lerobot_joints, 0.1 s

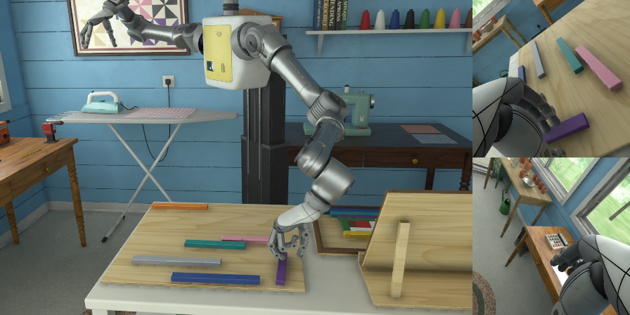R joints 51 85 -12 118 -97 94 -137, 496 -329 548, 0 0 -100, 100 0 0, 104, tips 9 -10 133, 25 112 135, 7 113 135, -11 113 131. L joints -8 56 19 64 89 -71 -74, 353 746 50, -3 3 -100, -85 53 4, 29, tips 15 -28 134, 26 -73 135, 6 -73 135, -11 -43 71. Torso joints 867. Base. Camera 948 1423 604, -51 -80 -31, -84 54 -2
{"right_j1.pos": 51.1, "right_j2.pos": 85.5, "right_j3.pos": -12.0, "right_j4.pos": 118.0, "right_j5.pos": -96.7, "right_j6.pos": 94.0, "right_j7.pos": -137.1, "right_grip.pos": 100, "right_thumb_x.pos": 8.8, "right_thumb_y.pos": -10.0, "right_thumb_z.pos": 133.1, "right_index_x.pos": 24.9, "right_index_y.pos": 112.2, "right_index_z.pos": 134.9, "right_middle_x.pos": 6.5, "right_middle_y.pos": 112.7, "right_middle_z.pos": 135.3, "right_ring_x.pos": -11.4, "right_ring_y.pos": 113.1, "right_ring_z.pos": 131.3, "left_j1.pos": -8.1, "left_j2.pos": 55.7, "left_j3.pos": 19.1, "left_j4.pos": 64.0, "left_j5.pos": 88.8, "left_j6.pos": -71.0, "left_j7.pos": -74.1, "left_grip.pos": 28, "left_thumb_x.pos": 14.8, "left_thumb_y.pos": -27.9, "left_thumb_z.pos": 134.1, "left_index_x.pos": 25.7, "left_index_y.pos": -73.1, "left_index_z.pos": 135.3, "left_middle_x.pos": 6.4, "left_middle_y.pos": -73.2, "left_middle_z.pos": 135.4, "left_ring_x.pos": -10.7, "left_ring_y.pos": -43.4, "left_ring_z.pos": 71.1, "t1.pos": 866.7, "forward.pos": 0.0, "left.pos": 0.0, "turn_left.pos": 0.0}

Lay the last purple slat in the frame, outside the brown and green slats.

{"right_j1.pos": 51.0, "right_j2.pos": 85.5, "right_j3.pos": -12.0, "right_j4.pos": 118.0, "right_j5.pos": -96.7, "right_j6.pos": 93.9, "right_j7.pos": -137.1, "right_grip.pos": 100, "right_thumb_x.pos": 8.8, "right_thumb_y.pos": -9.9, "right_thumb_z.pos": 133.1, "right_index_x.pos": 24.9, "right_index_y.pos": 112.2, "right_index_z.pos": 134.9, "right_middle_x.pos": 6.5, "right_middle_y.pos": 112.7, "right_middle_z.pos": 135.4, "right_ring_x.pos": -11.4, "right_ring_y.pos": 113.1, "right_ring_z.pos": 131.4, "left_j1.pos": 1.0, "left_j2.pos": 56.7, "left_j3.pos": 15.8, "left_j4.pos": 51.9, "left_j5.pos": 90.8, "left_j6.pos": -76.9, "left_j7.pos": -86.4, "left_grip.pos": 28, "left_thumb_x.pos": 14.9, "left_thumb_y.pos": -27.5, "left_thumb_z.pos": 134.0, "left_index_x.pos": 25.4, "left_index_y.pos": -73.0, "left_index_z.pos": 134.9, "left_middle_x.pos": 6.4, "left_middle_y.pos": -73.2, "left_middle_z.pos": 135.5, "left_ring_x.pos": -10.7, "left_ring_y.pos": -43.5, "left_ring_z.pos": 70.8, "t1.pos": 866.7, "forward.pos": -0.1, "left.pos": 0.2, "turn_left.pos": 0.0}
